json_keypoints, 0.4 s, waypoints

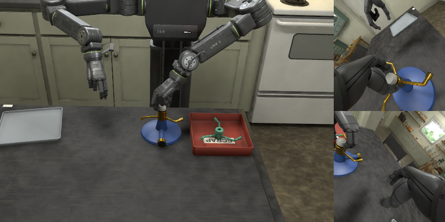R 485 -283 937, 0 0 -100, 95 31 0, 45, tips 12 10 105, 20 68 105, 5 69 106, -8 33 55, -18 32 50. L 483 -58 878, 0 2 -100, -45 89 2, 33, tips 13 -17 105, 20 -62 105, 6 -62 105, -8 -34 50, -19 -34 45. Base. Camera 1593 -93 1608, -83 4 -56, 2 100 4
{"right": {"points": [484.2, -282.7, 1056.8, 453.7, -292.9, 936.7, 515.8, -272.3, 937.0], "thumb": [12.5, 10.5, 104.6], "index": [19.7, 68.4, 105.3], "middle": [5.1, 68.6, 105.5], "ring": [-8.0, 33.4, 55.4], "little": [-17.9, 32.4, 49.8]}, "left": {"points": [483.5, -60.0, 997.7, 471.4, -34.4, 878.2, 494.9, -81.5, 877.3], "thumb": [13.1, -16.7, 104.9], "index": [20.0, -62.0, 105.4], "middle": [5.5, -61.9, 105.2], "ring": [-8.4, -34.0, 49.7], "little": [-18.5, -34.1, 45.3]}, "base": [0.0, 0.0, 0.000]}

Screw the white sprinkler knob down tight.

{"right": {"points": [484.3, -281.6, 1056.9, 453.5, -291.9, 936.8, 516.0, -271.3, 937.0], "thumb": [12.6, 10.2, 104.5], "index": [19.4, 68.7, 105.3], "middle": [5.0, 68.6, 105.5], "ring": [-8.1, 33.3, 55.4], "little": [-17.7, 32.4, 49.8]}, "left": {"points": [485.4, -58.8, 998.5, 461.1, -52.6, 878.6, 508.8, -64.4, 878.4], "thumb": [12.1, -21.1, 104.9], "index": [20.1, -59.2, 105.4], "middle": [5.5, -62.1, 105.2], "ring": [-8.4, -33.6, 55.5], "little": [-17.9, -33.0, 50.3]}}
